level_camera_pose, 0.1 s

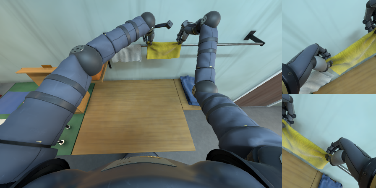R 256 315 650, -11 96 24, -14 -25 96, 3, tips 16 41 122, 21 58 124, 4 61 124, -13 57 122, -28 60 109. L 65 315 644, 9 96 25, -6 25 -97, 2, tips 16 -41 122, 21 -58 124, 4 -59 124, -13 -57 122, -28 -59 109. Base. Head -3 54. Camera 1594, 0 81 58, 100 0 0
R564579413489596524486475596003t500500500i500500500m500500500r500500500l500500500 L516579411509596525494525403002t500500500i500500500m500500500r500500500l500500500 B500500500 E500500

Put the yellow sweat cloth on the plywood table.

R564578413489596524486475596000t500504499i500497500m500499500r500499500l500499500 L516578411509596525494525403000t500495499i500503499m500501500r500501500l500502500
